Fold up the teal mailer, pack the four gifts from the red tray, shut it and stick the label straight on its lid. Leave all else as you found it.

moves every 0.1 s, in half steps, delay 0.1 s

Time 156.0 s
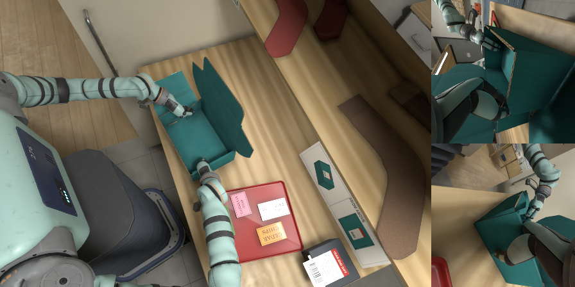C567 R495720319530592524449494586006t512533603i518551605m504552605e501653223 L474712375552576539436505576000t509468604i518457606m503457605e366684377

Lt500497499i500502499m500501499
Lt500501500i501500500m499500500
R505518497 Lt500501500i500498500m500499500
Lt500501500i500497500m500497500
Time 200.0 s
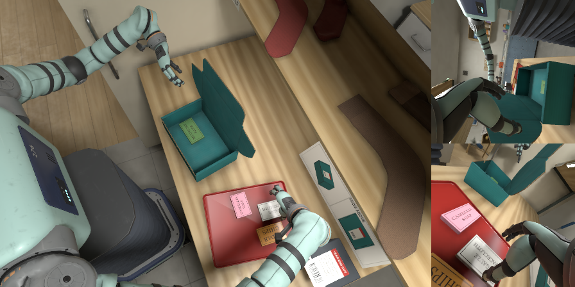C567 R550709287500600500475500597072t513497604i518582605m503581605e502651221 L468678389560578482489530595060t512497605i518424605m503424605e380672389

hold
R498520500
R498542502500498500500
R498546502
R498538500
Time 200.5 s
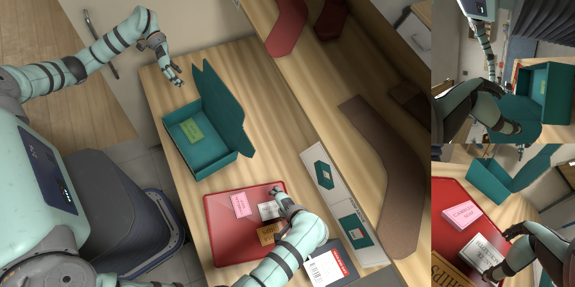C567 R550714287500600500475500597072t513497604i518582605m503581605e501653224 L468678389560578482489530595060t512497605i518424605m503424605e380672389

R496532499
R496526499
R498514498
hold
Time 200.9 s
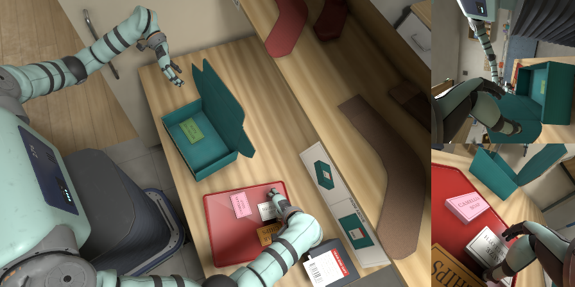C567 R550722287500600500474500597072t513497604i518582605m503581605e500657229 L468678389560578482489530595060t512497605i518424605m503424605e380672389

hold
Rt500505500i500496500m500497500
Rt500510500i500490500m500492500
Rt500513500i500487500m500488500
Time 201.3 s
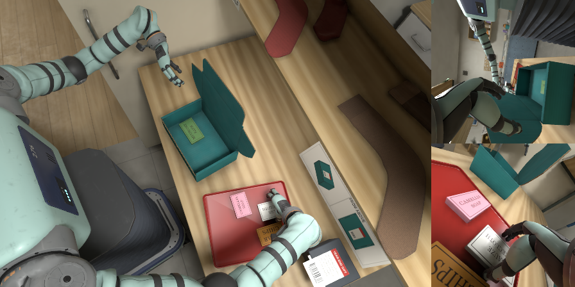C567 R550723287500600500475500597068t513499604i518580605m503580605e500657229 L468678389560578482489530595060t512497605i518424605m503424605e380672389

Rt500507500i500494500m500490500
Rt500501500i500499500m500495500
Rt500505500i500497500m500500499
Rt500510500i500494500
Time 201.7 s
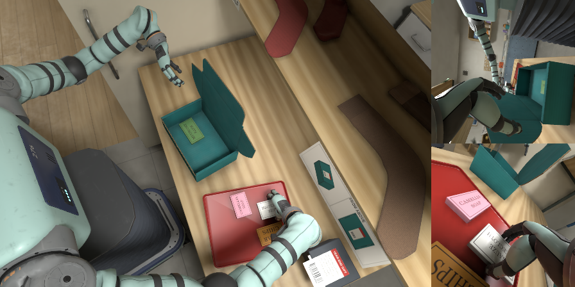C567 R550723287500600500475500597055t513504604i518573605m503572606e500657229 L468678389560578482489530595060t512497605i518424605m503424605e380672389

Rt500515500i499492500m500498500
Rt501513500
Ri499491500m500495500
hold
Ri500491500
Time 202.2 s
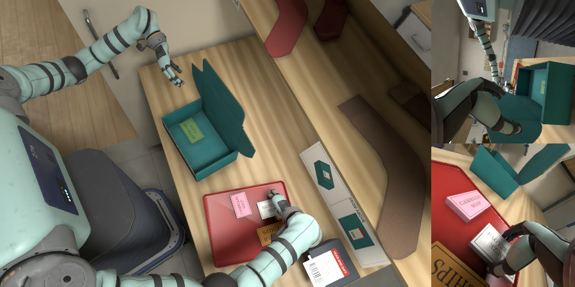C567 R550723287500600500475500597053t512507605i517572605m503573605e500657229 L468678389560578482489530595060t512497605i518424605m503424605e380672389

hold
R498494500
R498476500
R498452498500502500500
R498426498500508500500
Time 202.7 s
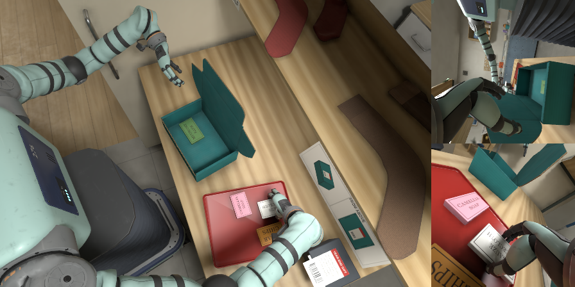C567 R550720287500600500475500597053t513507605i518572605m503573605e500656228 L468678389560578482489530595060t512497605i518424605m503424605e380672389

R496410499500514500500e512458450
R486410503500518500500
R476420511500522500500
R458442524500528500500
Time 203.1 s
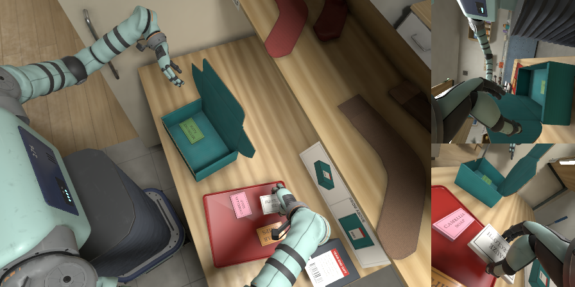C567 R548702288500600499486501599053t513507605i518572605m503573605e502648217 L468678389560578482489530595060t512497605i518424605m503424605e380672389

R440464534502532502500
R427478539502534502500
R421486542500536502500
R420488544500536502500
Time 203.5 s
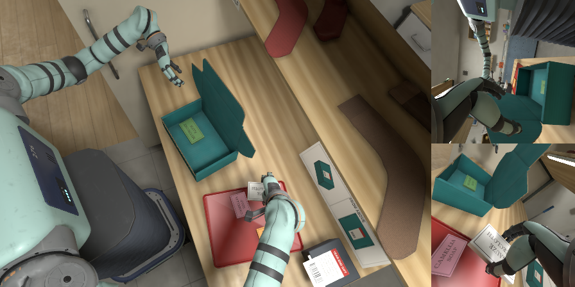C567 R535695295501600499511501599053t513507605i518572605m503573605e502642208 L468678389560578482489530595060t512497605i518424605m503424605e380672389

R420488544502536502500
R420488544502536502500
R420488544500536502500t500512499
R426490545500538500500
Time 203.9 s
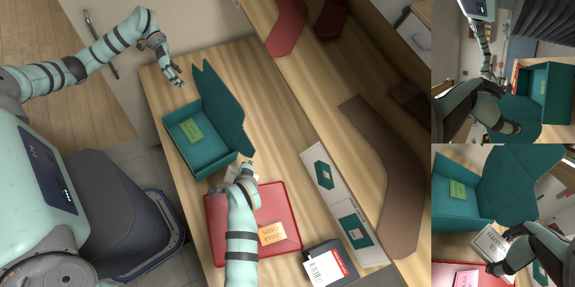C567 R518693305500600500537500593053t513507605i518572605m503573605e502642210 L468678389560578482489530595060t512497605i518424605m503424605e381672389

R432492546500538500500
R439494550500536502500
R447498555500536502500
R455502557502538500500
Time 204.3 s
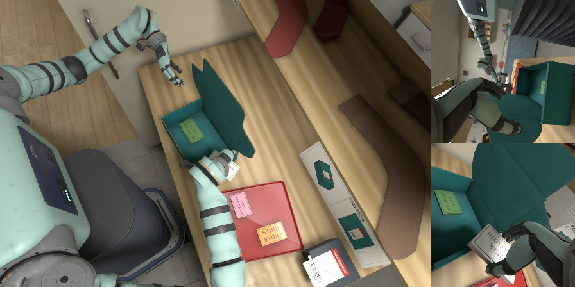C567 R504692316499600500561501579053t512507605i518572605m503573605e503648222 L468678389560578482489530595060t512497605i518424605m503424605e381672389

R462508558500536500500
R466512559500534500500
R469518554500528500500
R472526549502520500500
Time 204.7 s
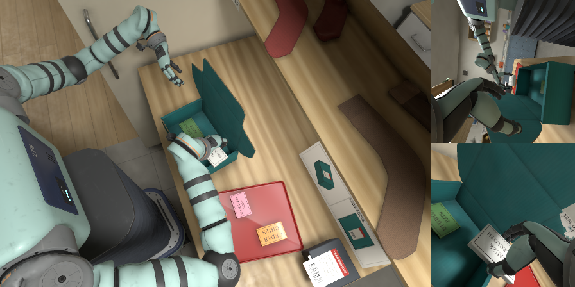C567 R496695329499600500580501560053t512507605i518572605m503573605e501655242 L468678389560578482489530595060t512497605i518424605m503424605e381672389

R476530540502512500500
R484520520
hold
R499498496
